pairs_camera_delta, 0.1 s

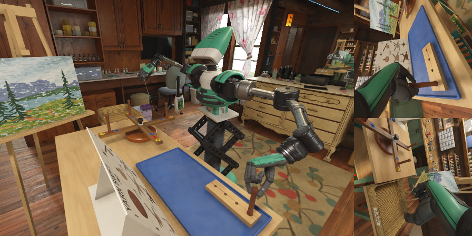R -268 -311 1395, -47 72 50, -38 35 -86, 53, tips 15 13 124, 21 80 126, 4 81 125, -12 81 122, -27 83 109. L 245 230 536, -28 95 -12, 87 20 -46, 3, tips 15 -34 124, 16 -60 125, 7 -43 71, -10 -40 63, -21 -39 57. Base. Camera 536, 1 -92 -39

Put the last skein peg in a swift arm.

R: position x=+0 y=+0 z=+0 grip=+1 thumb thumb_x=+0 thumb_y=+0 thumb_z=-1 middle middle_x=+0 middle_y=+0 middle_z=+0 ring ring_x=+0 ring_y=+0 ring_z=+0 little little_x=+0 little_y=-1 little_z=+0 | L: position x=+0 y=-1 z=+0 grip=-3 thumb thumb_x=+0 thumb_y=-7 thumb_z=-2 index index_x=+1 index_y=+7 index_z=-2 middle middle_x=+0 middle_y=+0 middle_z=-4 ring ring_x=+0 ring_y=+0 ring_z=-4 little little_x=+0 little_y=+0 little_z=-2 | base forward=+0 left=+0 turn_left=+0.0
